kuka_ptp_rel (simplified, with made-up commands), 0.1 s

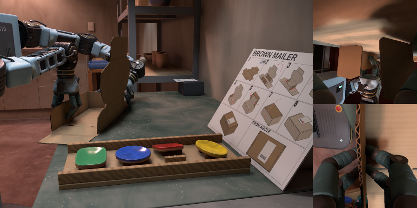R joints 67 9 -79 102 70 -101 83, 353 46 32, -3 -1 -100, 100 9 -3, 0, tips 18 -7 130, 19 5 130, -19 5 130, -19 -6 129. L joints 73 65 -94 76 -38 87 -20, 417 273 30, -33 -76 -56, 93 -37 -5, 112, tips 19 95 113, 19 -93 114, -19 -92 114, -19 100 107. Torso joints 583. Base. Camera 909 -803 306, -25 94 -24, 97 26 0

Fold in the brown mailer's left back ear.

L: SET_ring({ring_x 0.0, ring_y 0.0, ring_z 2.0})
